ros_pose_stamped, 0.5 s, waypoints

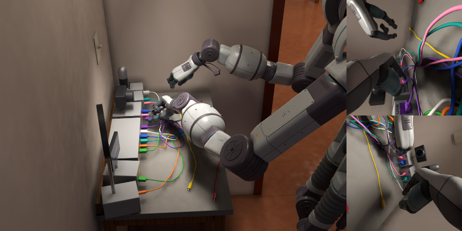R 697 -377 93, 38 -45 -81, 75 66 -1, 8, tips 21 38 153, 24 78 155, 9 54 93. L 763 -153 48, 76 9 -65, -23 96 -14, 3, tips 17 -42 153, 24 -75 155, 9 -56 79. Base. Camera 327 1274 1084, 19 -80 -57, -98 -21 -4
right_pose: {position: {x: 0.6966, y: -0.3769, z: 0.0933}, orientation: {x: 0.392, y: 0.867, z: -0.130, w: 0.280}}
right_gripper: {position: 0.0078}
right_thumb: {thumb_x: 0.0213, thumb_y: 0.0379, thumb_z: 0.1531}
right_index: {index_x: 0.0239, index_y: 0.0779, index_z: 0.1546}
right_middle: {middle_x: 0.0085, middle_y: 0.0543, middle_z: 0.0928}
left_pose: {position: {x: 0.7631, y: -0.1529, z: 0.0480}, orientation: {x: -0.135, y: 0.898, z: -0.015, w: 0.418}}
left_gripper: {position: 0.0029}
left_thumb: {thumb_x: 0.0170, thumb_y: -0.0420, thumb_z: 0.1530}
left_index: {index_x: 0.0237, index_y: -0.0749, index_z: 0.1551}
left_middle: {middle_x: 0.0091, middle_y: -0.0557, middle_z: 0.0785}
base: {forward: 0.0000, left: 0.0000, turn_left: 0.000}

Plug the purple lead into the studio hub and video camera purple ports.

right_pose: {position: {x: 0.6967, y: -0.3768, z: 0.0934}, orientation: {x: 0.392, y: 0.867, z: -0.130, w: 0.280}}
right_gripper: {position: 0.0075}
right_thumb: {thumb_x: 0.0214, thumb_y: 0.0378, thumb_z: 0.1531}
right_index: {index_x: 0.0238, index_y: 0.0773, index_z: 0.1546}
left_pose: {position: {x: 0.7725, y: -0.1507, z: 0.0467}, orientation: {x: -0.135, y: 0.898, z: -0.015, w: 0.418}}
left_gripper: {position: 0.0000}
left_thumb: {thumb_x: 0.0193, thumb_y: -0.0507, thumb_z: 0.1509}
left_index: {index_x: 0.0248, index_y: -0.0665, index_z: 0.1528}
left_middle: {middle_x: 0.0091, middle_y: -0.0557, middle_z: 0.0783}
base: {forward: 0.0000, left: -0.0001, turn_left: 0.000}
